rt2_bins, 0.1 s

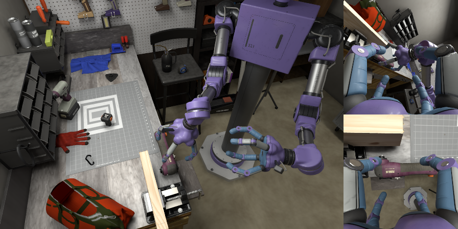R 763 -155 100, 18 -30 -94, -98 -7 -16, 141, tips 0 -80 179, 80 0 179, 0 80 179, -80 0 179. L 729 91 248, 32 -95 -6, 27 3 96, 115, tips 0 67 179, 67 0 179, 0 -67 179, -67 0 179. Camera 1254 137 948, -58 -35 -74, -53 85 1

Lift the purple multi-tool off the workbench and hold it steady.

0 129 127 122 128 128 128 83 128 128 128 128 128 128 128 128 128 128 128 128 128 128 128 128 128 128 106 128 128 128 128 128 128 128 128 128 128 128 128
